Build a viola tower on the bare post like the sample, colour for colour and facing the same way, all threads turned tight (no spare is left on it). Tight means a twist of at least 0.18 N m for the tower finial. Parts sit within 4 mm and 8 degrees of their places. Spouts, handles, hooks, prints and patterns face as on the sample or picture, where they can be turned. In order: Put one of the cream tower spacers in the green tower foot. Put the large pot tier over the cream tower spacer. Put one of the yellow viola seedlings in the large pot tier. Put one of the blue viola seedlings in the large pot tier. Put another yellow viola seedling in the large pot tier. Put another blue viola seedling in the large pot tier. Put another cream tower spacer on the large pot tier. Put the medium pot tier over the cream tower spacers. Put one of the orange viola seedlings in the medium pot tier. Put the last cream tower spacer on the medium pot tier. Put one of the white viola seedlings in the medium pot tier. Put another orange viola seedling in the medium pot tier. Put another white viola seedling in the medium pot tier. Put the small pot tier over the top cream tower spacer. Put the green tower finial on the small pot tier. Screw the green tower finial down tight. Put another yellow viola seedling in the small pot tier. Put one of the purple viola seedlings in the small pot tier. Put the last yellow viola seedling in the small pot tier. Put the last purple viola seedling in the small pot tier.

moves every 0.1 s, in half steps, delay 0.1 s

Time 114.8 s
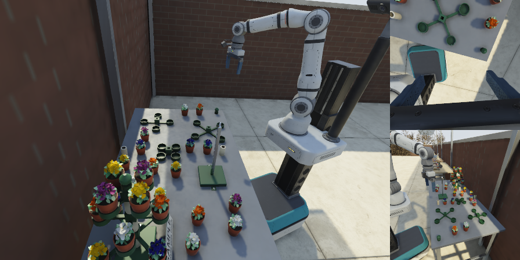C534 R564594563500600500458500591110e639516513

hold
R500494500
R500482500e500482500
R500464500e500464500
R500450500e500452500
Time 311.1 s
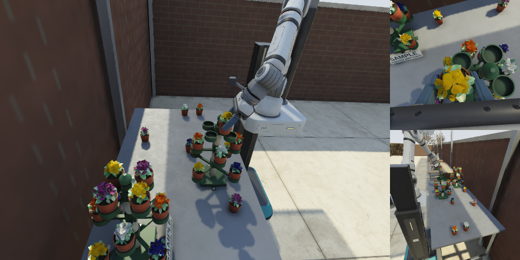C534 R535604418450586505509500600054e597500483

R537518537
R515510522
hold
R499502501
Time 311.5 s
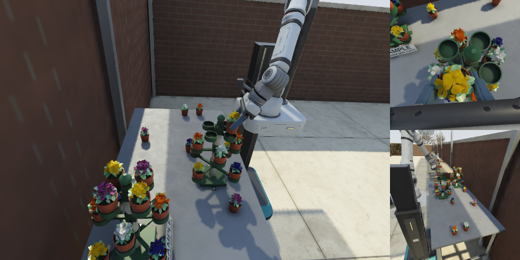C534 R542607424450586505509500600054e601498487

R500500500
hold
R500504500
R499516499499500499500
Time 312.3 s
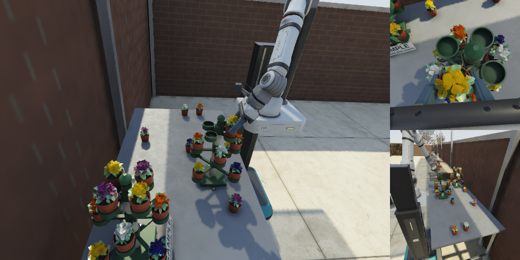C534 R542612424451587504509501600054e600499484

R500518500
R501514501
R500508500500500500512
R500502500
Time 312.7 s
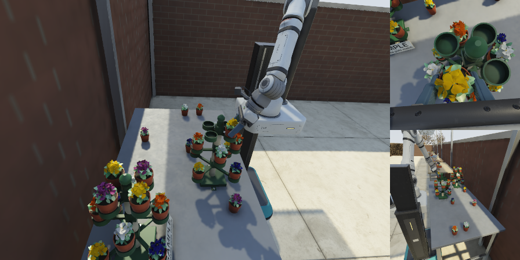C534 R542615424450587504509500600054e599500482

hold
hold
hold
hold
R506480500
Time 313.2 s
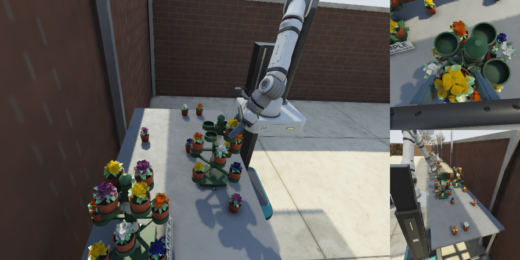C534 R542615424451587504509500600066e599500482

R511460499
R515440498500496497500
R520436496501494496500
R529448492500492494500
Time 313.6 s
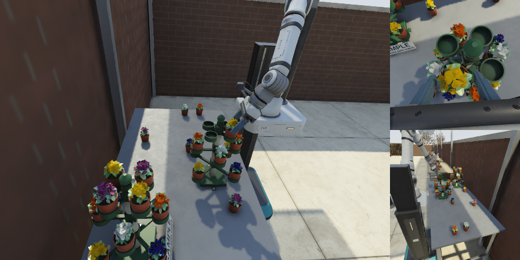C534 R544608423451587504509501600066e601498487

R540468485500490494512
R555498472500486492500
R565524459501482487500
R558554445501476484500
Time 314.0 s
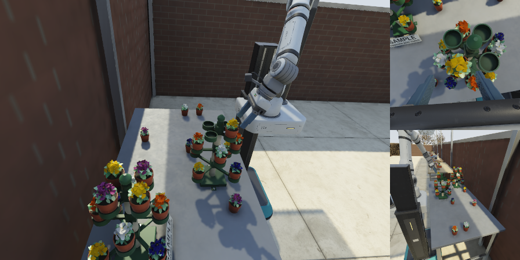C534 R552601421455589500501500600077e605497492

R543574439501472482500
R523588437502470480500
R509590437503468479500
R499588439505466477500
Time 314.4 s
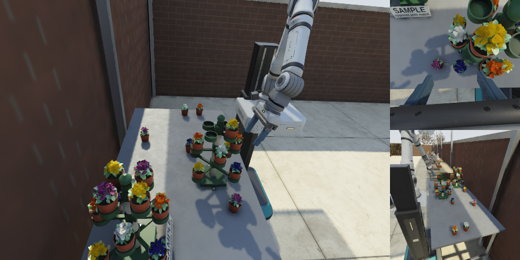C534 R561617408468594494481500598078e601502476

R493586439505466477500
R490588442506466478500
R490594445508466480500
R485600454509468481500
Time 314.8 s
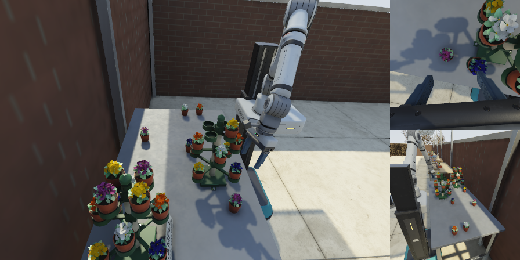C534 R560632397482598493461500592078e594510463

R481604464508470483500
R478602474508474485500
R478594483507478490500
R483576489505484491500
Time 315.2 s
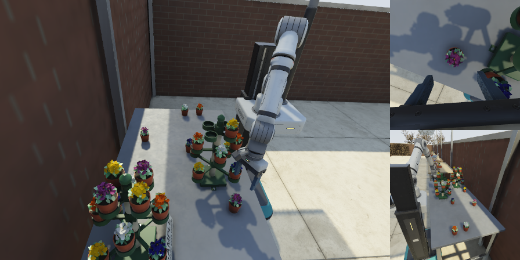C534 R556655389496600498441500581078e582528444

R486556495503490494500
R491530498501494499500
R496510499500498500500
hold
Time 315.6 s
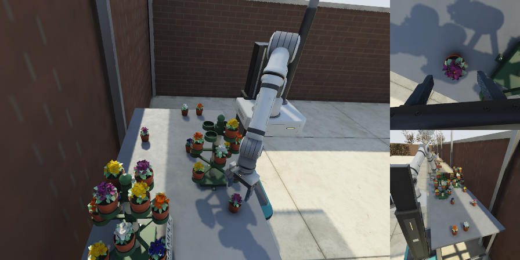C534 R554665387499600500436500577078e579534440

hold
R501500501
R501508501
R500524500
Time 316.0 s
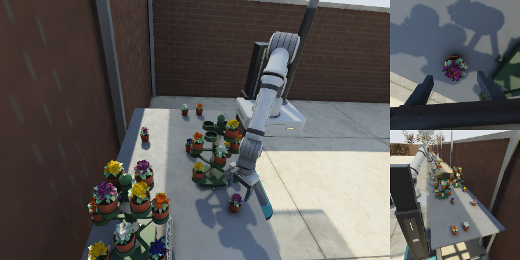C534 R554665387500600500436500577078e579534440

R499540499
R500554500
R501560501
R501560501
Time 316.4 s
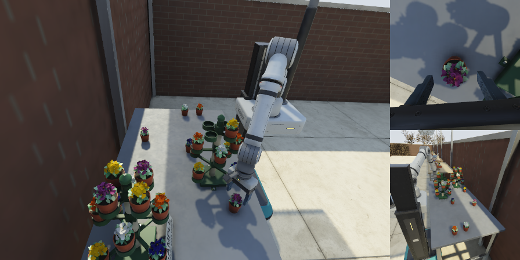C534 R554672387500600500436500577078e578539437

R500552500
R500540500
R500526500500500500473
R500514500
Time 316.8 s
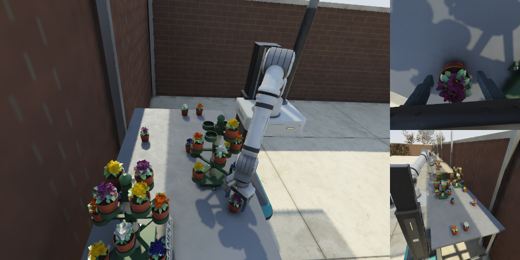C534 R554683387500600500436500577078e576546433

R500506500
R500502500
hold
hold
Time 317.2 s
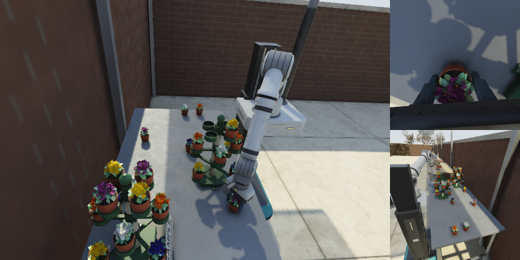C534 R554685387500600500436500577055e576548432

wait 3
R500480500
R500458500
R500430500
R499414501
